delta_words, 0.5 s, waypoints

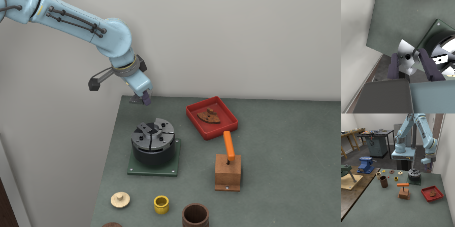R -131 942 1117, 20 97 13, 54 0 -84, 40. Camera 1058, -3 68 74, 100 5 0

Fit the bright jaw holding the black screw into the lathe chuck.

R right 6 up 7 near 85 tipnear 1 ccw 6 close 10
